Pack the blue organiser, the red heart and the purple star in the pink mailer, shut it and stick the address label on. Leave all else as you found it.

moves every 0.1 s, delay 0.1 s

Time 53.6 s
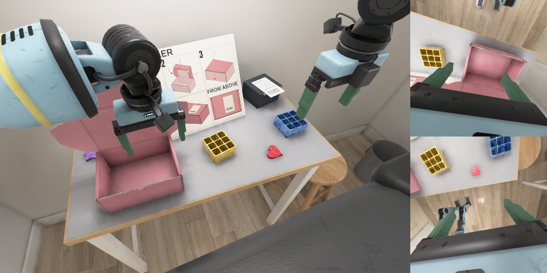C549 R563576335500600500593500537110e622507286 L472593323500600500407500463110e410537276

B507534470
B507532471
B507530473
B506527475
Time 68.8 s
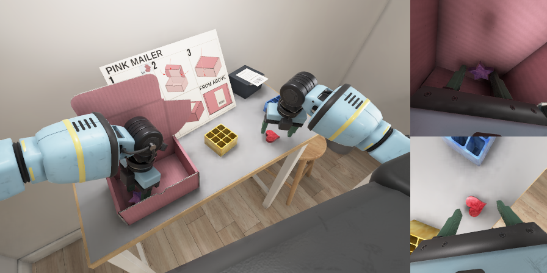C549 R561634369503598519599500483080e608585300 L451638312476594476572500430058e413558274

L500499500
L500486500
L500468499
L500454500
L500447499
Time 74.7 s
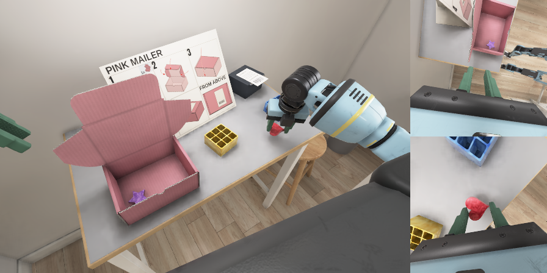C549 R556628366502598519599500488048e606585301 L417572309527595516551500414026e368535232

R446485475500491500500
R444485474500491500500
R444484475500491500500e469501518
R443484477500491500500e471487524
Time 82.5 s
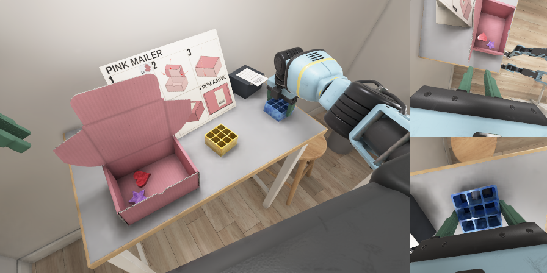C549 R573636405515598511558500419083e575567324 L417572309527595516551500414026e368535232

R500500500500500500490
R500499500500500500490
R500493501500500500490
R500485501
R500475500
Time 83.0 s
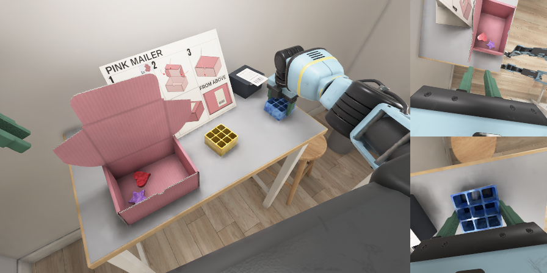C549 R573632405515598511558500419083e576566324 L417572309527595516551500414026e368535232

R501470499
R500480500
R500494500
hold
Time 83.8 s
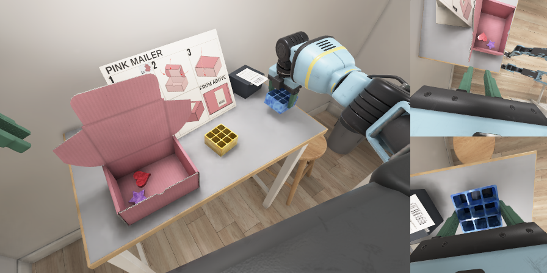C549 R568623400516598511558500418083e585566322 L417572309527595516551500414026e368535232

R463492464e520504492
R459491460500501500500e513505493
R456490459e505506496
R455488459499501500500e498505499
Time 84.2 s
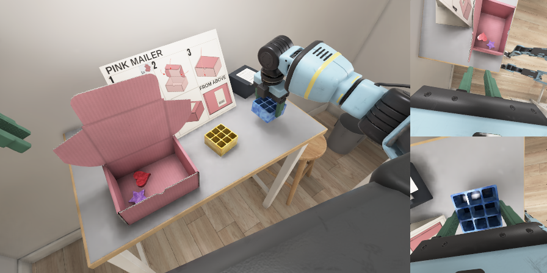C549 R550619383516598512557501418083e591568319 L417572309527595516551500414026e368535232

R454489459e492505502
R453487461499501500500
R452488461500501500500e481503506
R451488461500501500500e479491509
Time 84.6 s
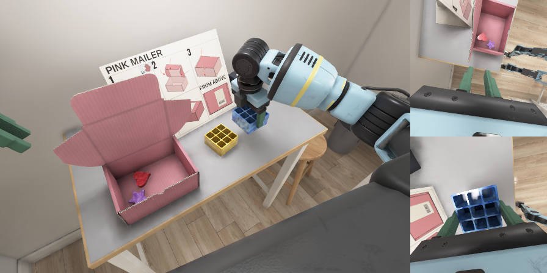C549 R529614365516598511556500417083e586569320 L417572309527595516551500414026e368535232

R451488462500501500500e477479513
R451488464500501500500e472474514
R450490463499501500500e466480512
R448489465500501500500e460483509
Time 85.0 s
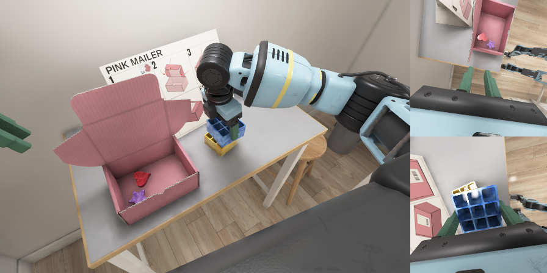C549 R508609349516598511554500416083e573560325 L417572309527595516551500414026e368535232

R448492466500501500500e455487506
R447495468500502500500e452486503
R446500470e449492499
R449509476500501501500e451502494
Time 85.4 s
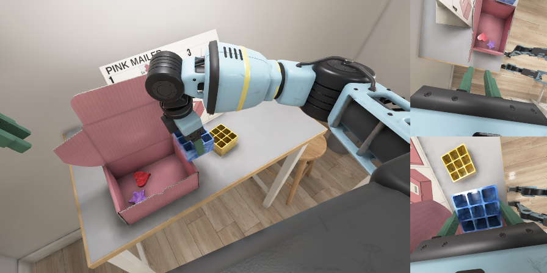C549 R487608336517598510552500415083e558556327 L417572309527595516551500414026e368535232

R455521483500501501500
R471534491
R489546497
R499544501
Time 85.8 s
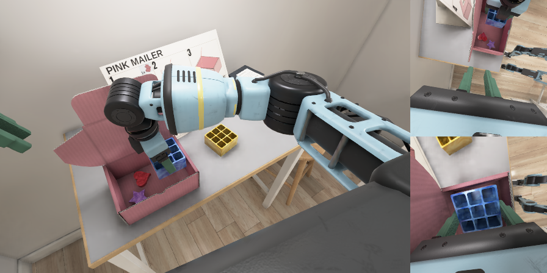C549 R471622329517598510551500414083e539563323 L417572309527595516551500414026e368535232

R501534501500500500500
R501524501
R501517500
R500510500
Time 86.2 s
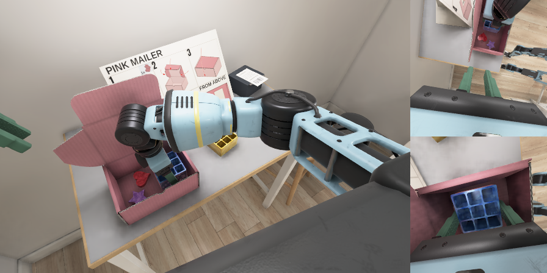C549 R471634330517598510551500414083e538569321 L417572309527595516551500414026e368535232

hold
hold
R500500500500500500510
hold
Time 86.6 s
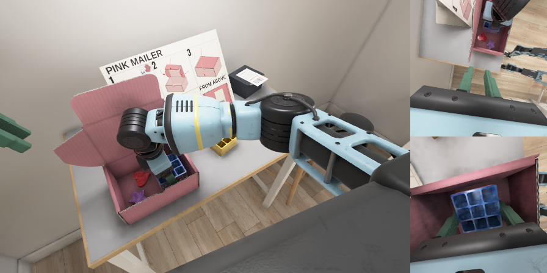C549 R471635330517598510551500414083e538570320 L417572309527595516551500414026e368535232

hold
hold
hold
R500485500 L504506508499500502500
R501465500 L510514519497500505500
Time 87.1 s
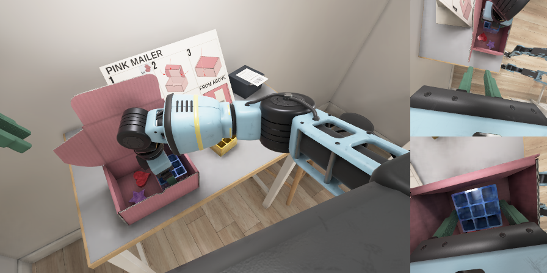C549 R471633330517598510551500414093e538569321 L418573311526595516551500414026e369535234

R503454501500496501500 L514518524496500506500
R505454500500491500460 L513517524496499506500
R507463501501481500460 L510513519498499505500
R511474503501471501460e519481509 L507510513499500504500
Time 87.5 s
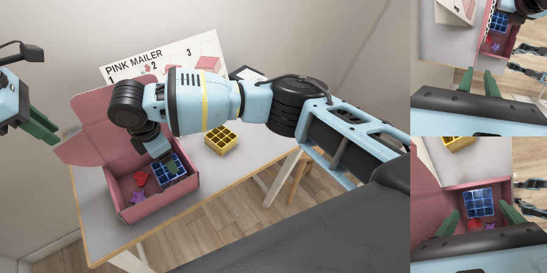C549 R472615330515598512560501420083e540562323 L422580320518598510552500415026e375535244

R512480505502466501460e524482508 L504506508499500503500
R511480507502465501465e524484506
R510478508501465500500e523485505
R509478509501465500500e523486504
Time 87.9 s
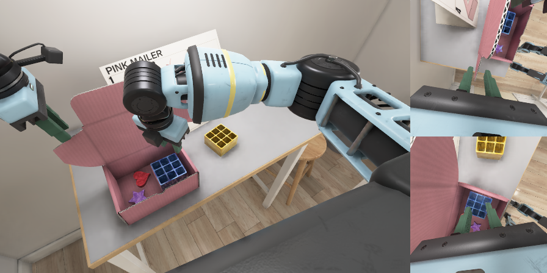C549 R477605332504598520592504461027e550554327 L424582323515598509552500415026e379535250

R507478510502466501500e523486503 L500500500
R506478510502467501500e522487502
R505480511501468501500e520489501
R504480511501469501500
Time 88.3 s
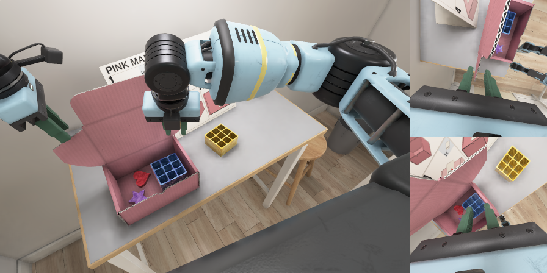C549 R481594337490597522598506518026e563547328 L424582322515598509552500415026e379535250

R503481511501470500500
R503483511501471500500
R502484511501472501500
R502485511502472501500
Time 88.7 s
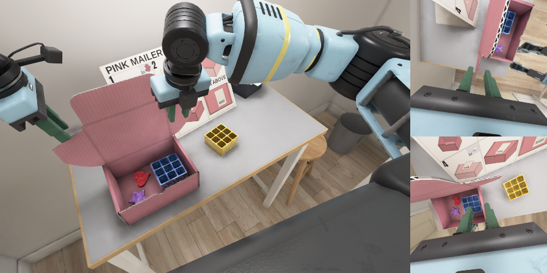C549 R482586342480597517581506559026e569544328 L424582322515598509552500415026e379535250

R501486511502472501500
R501488510501472501500e506495499
R501490510501473501500e504495499
R501491510502473501500
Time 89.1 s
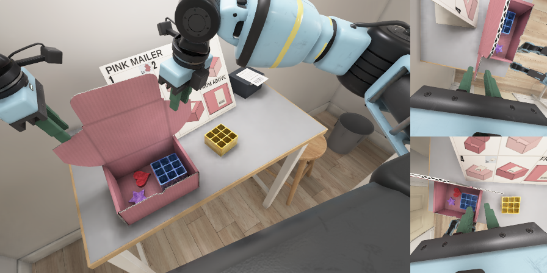C549 R483581347473596509549505587026e571542328 L424582323515598509552500415026e379535250

R500494510501473500500
R500496510501473500500
R499497509502472501500
R500499509502472501500
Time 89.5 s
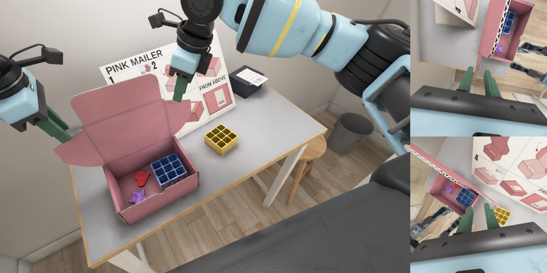C549 R483579352470595500509503600026e570543328 L424582323515598509552500415026e379535250

R500501509501473501500
R499503508501472501500
R499507508502472501500e489501501
R498510507502472501500e488501501
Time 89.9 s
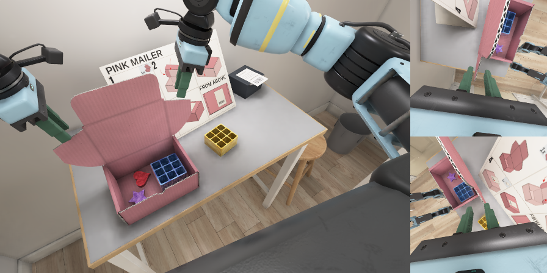C549 R482580355471595489467501594026e565544328 L424582322515598509552500415026e379535250

R499508505501480501500
hold
hold
hold
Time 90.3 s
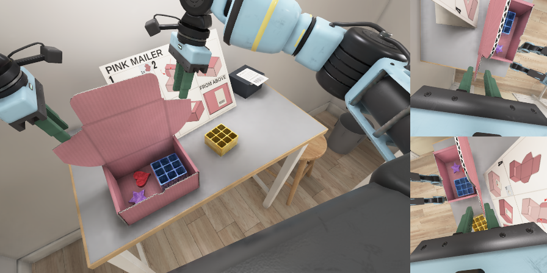C549 R482582356473595484451500587026e563544328 L424581322515598509552500415026e379535249

R497510500501499500500 L502511501
R494520499501497500500 L503521502
R494522498 L503523502
R495517498 L503518502
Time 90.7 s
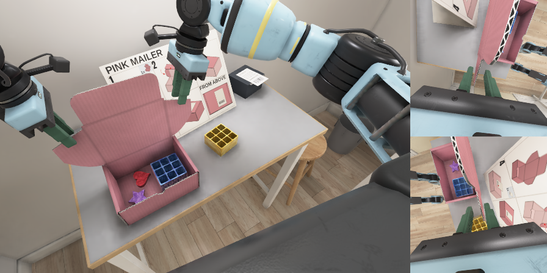C549 R480588356473595485448499586026e562548328 L425588323515598509552500415026e379538250

R496512498 L502513501
R498508498500500500474 L501508501501500500474
R499504499
L500501500
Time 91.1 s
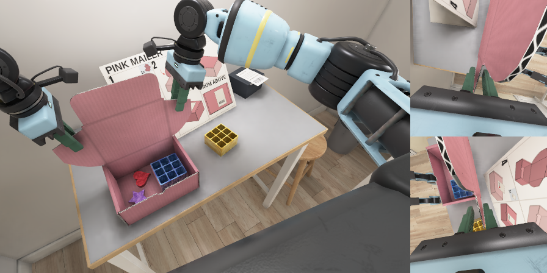C549 R479592355473595485448499586008e561550328 L426592323515598510552501414003e379541250

hold
R500500500500501500500 L500500500500499500500
R501500499500507500500 L501500499500493500500
R502500497500514500500 L502500497500486500500
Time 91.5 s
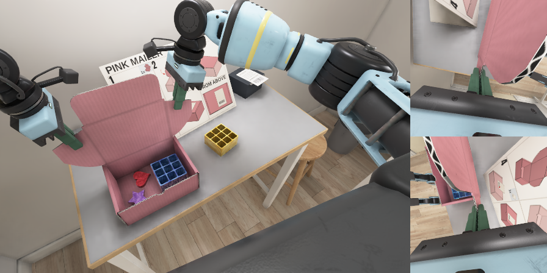C549 R479592355472595486452499588002e562550328 L426592323514598510556501417002e379540250

R502500496500520500500 L503500496500480500500e498494497
R502500495500524500500 L504500496500476500500
R501500494500527500500e513497499 L505500496500473500500
R501500494500530500500e511496499 L506500496500471500500
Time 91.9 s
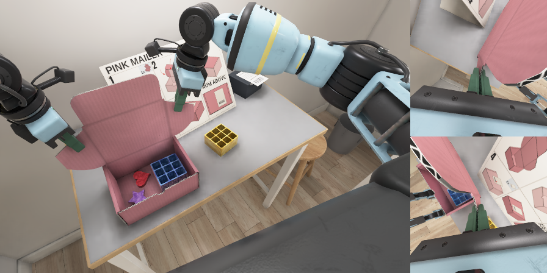C549 R480593353469595497486499599002e568550328 L427593321510598515581501441002e378539249

R500500494499532499500e507497499 L507500497499469500500
R500501493499533499500e503497500 L507500498499467500500
R499500493500533499500 L507500498500467500500
R498500493500533500500 L507500499500467500500
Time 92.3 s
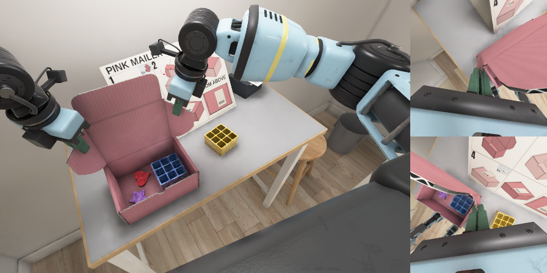C549 R479593349470595511534499594002e570549327 L431593320502598518599500486002e379537251

R497500494500532499500 L507500500499468500500
R497500495500531499500 L506500500499469500500
R496500496500529500500 L505500501500471500500
R497500497500526500500 L504500501500474500500
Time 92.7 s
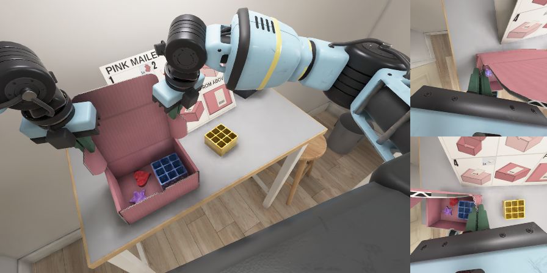C549 R478593347478595523572500569002e566549328 L434593321494598518595500532002e383536255

R498500498500523500500 L504500502500478500500
R499501498501519500500e490496501 L503500501500482501500
R502502496505511502500 L503501496505489503500
R506504493510504505500 L504503491510496506500e497495496
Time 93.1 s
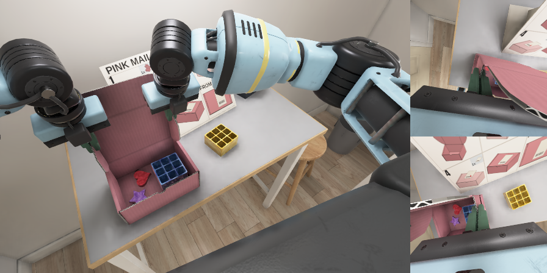C549 R476593345483594529587500549002e562548328 L436593321490598517584500554002e386536257

R510507490514501507500 L506505487513500508500e496495495
R512509488517500509500 L507508484516500510500e497498497
R512513487520501510500 L507512483518500512500
R512514488521501511500 L507513483520500513500
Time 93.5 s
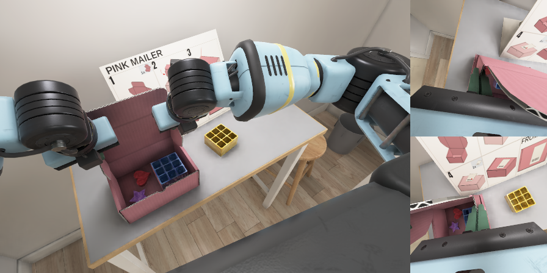C549 R480596339469579552587502549002e572553327 L439596315475587542585499553002e385535257

R512516489521501511500 L507515484520499513500
R511517490521502511500 L507517485520499512500
R510518491520502510500 L506518486519500511500e521514518
R509516493519502509500 L505517488518500511500e529505522
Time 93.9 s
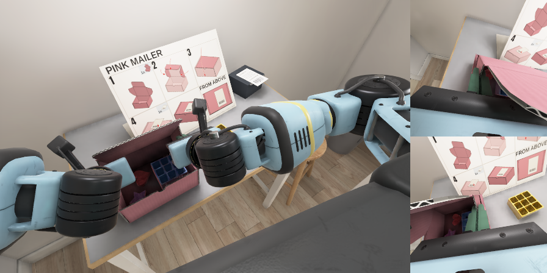C549 R483602333457557570586503551002e577562324 L443602309462568563585499553002e390540262

R508515495516502508500 L504515490515500509500e531502521
R506513497513502506500 L503512492512500507500e528501518
R504508500 L501507495506500504500
R503503502502502500500 L499503497502500501500
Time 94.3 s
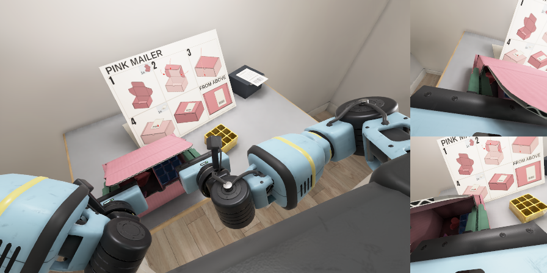C549 R485608330451535580585502552002e579573320 L444608306455548575585499552002e403541271

hold
hold
R500500500500500500500 L500500500500500500500
hold
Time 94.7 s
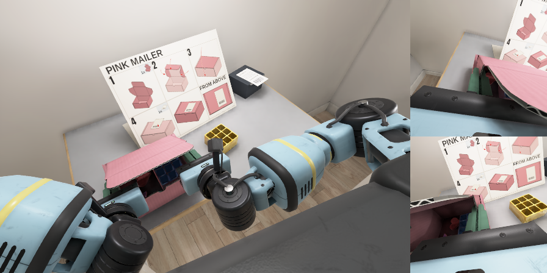C549 R485608330450534580585502552002e580573320 L444608306455547576585499552002e404541271

hold
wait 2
R500500500500500500520 L500500500500500500520
hold
R500500500
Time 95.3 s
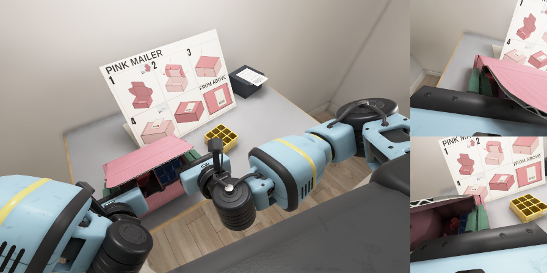C549 R485608330450534580585502553006e580573320 L444608306455547575585499552006e404541271

hold
R504499496500502500500 L503497495e505496502
R513493482501503499500 L511489480e516488508
R518488474501498499506 L519481470497500500500e525477511
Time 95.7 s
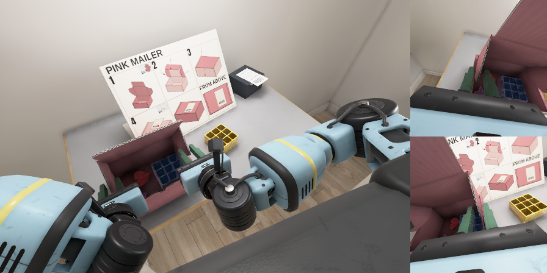C549 R486607329451534580586502551022e580574320 L445607305455547576585499552022e405540272

R512489484502487498500 L521479472487500500500e522465506
R504489497503479497500 L520478479477501501500e514452498
R501491501504477496500 L518477482473504501500e505452490
R500490502504477497500 L516474484472507500500
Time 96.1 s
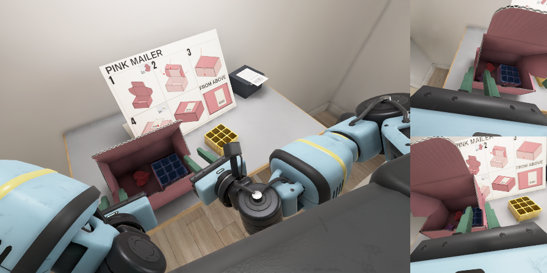C549 R491602322439533572576498565028e590568319 L453598294455560566586509550022e413525274

R500489502505477498500 L514470488473510499500
R500491502505478499500 L511470493474513498500
R500489504505479500500 L506470500478515498500
R500488505506479500500 L502472505482517497500
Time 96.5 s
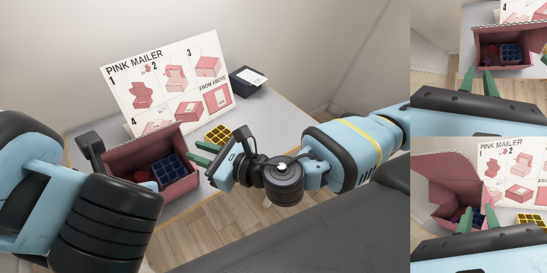C549 R491598323419531550550491586028e606557314 L459587289463582543592525530022e407513267

R500487505507479501500 L499475509485517497500
R500487505507480502500 L496477512487518496540
R500488504506481502500 L494480515488519496540
R500490503505483502500 L492482517490519496540
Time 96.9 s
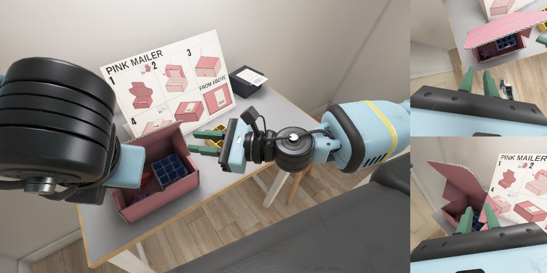C549 R491593325407525526522482596028e615553308 L459575292477593530597524498029e397511259

R501492503505486502500 L492484519492519496540
R501493504505488503500 L491487521492519496540
R501492504505487504500 L490489524492519496538
R501490505506485504500 L489492526493520496500
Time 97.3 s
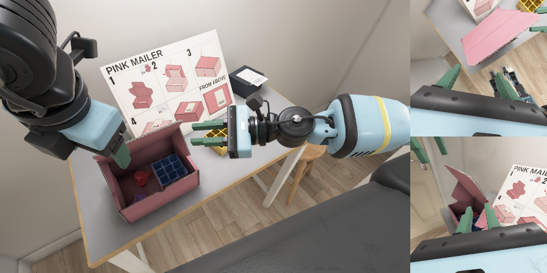C549 R492589326402521503498474596028e617565303 L455567302492598519592514464094e390515256

R500486506508482506500 L488495528494520496500
R500485505510479509500 L487498529494520497500
R501485505510477510500 L488503531493520498500
R502485506511477511500 L489507534493520499500
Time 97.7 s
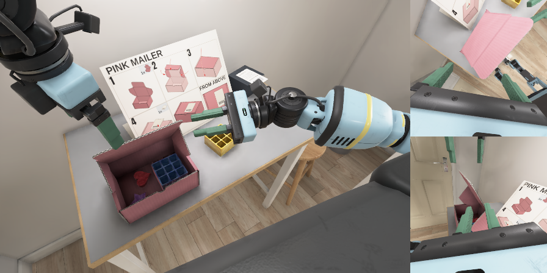C549 R492584329403513481477462590028e613572304 L450565313502599511579506440110e390519257

R502486506511477513500 L490512534494519500500
R502488504510479513500 L491515531495516501500
R501493501506487508500 L493515524496512502500
R500497499 L496512516497508502500
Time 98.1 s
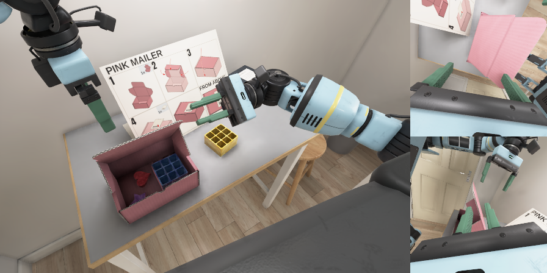C549 R493578331415500448458441569028e598578311 L445571329504600499558497418110e400526267

L499506508499504502500
hold
hold
hold
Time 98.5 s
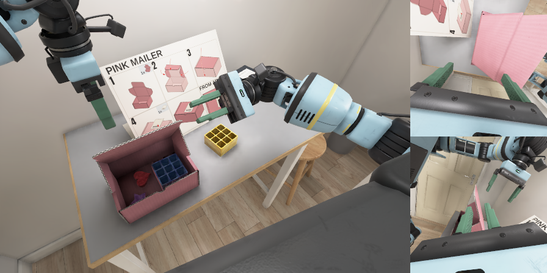C549 R493577331415500447457441568028e598578311 L445573332502600497553496415110e402527269

hold
R491500493499501499500 L500500500500501500500
R482500486499502499500 L501500500
R480500485499501499500 L502502500500501500500
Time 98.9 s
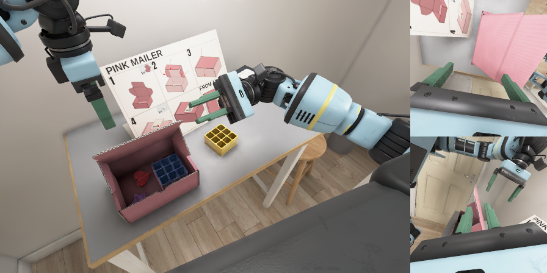C549 R490577329415500448457442569028e597579311 L445573332502600497553497415110e402527269

R484500489 L504505500
R489500494 L506507500
R493500496500500500472 L507508501
L508509500
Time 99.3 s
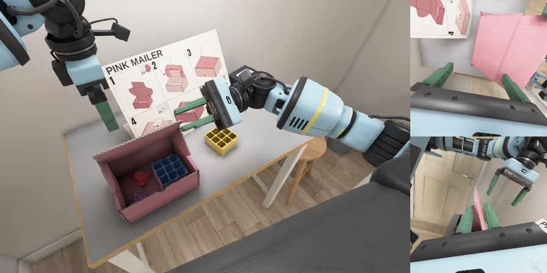C549 R484577325415500448457442570028e595580312 L447575332502600497552497415110e403528269

R500501499501500501500 L509509500
R501502498506501503500 L509510500
R503504497511501506500 L509510500
R504506496515500509500 L509510499e503501502
